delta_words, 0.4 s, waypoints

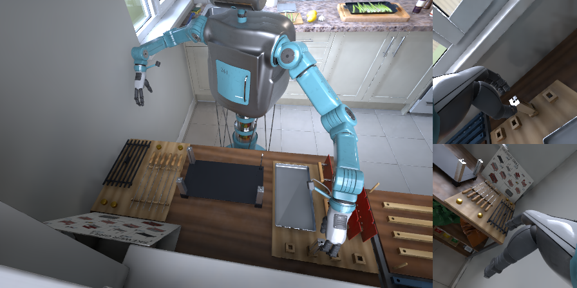R -442 704 959, 0 100 0, -25 0 -97, 96, tips 15 -12 123, 21 106 124, 4 106 125. L 290 745 209, 0 100 0, 19 0 98, 38, tips 15 -21 124, 24 -73 126, 7 -73 125. Base. Camera 921, -6 76 64, 100 8 0

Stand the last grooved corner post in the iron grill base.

R right 0t500500500i500500500 L right 1 down 30 near 1 ccw 1 open 1t500499500i500502500m500501500 B500500500
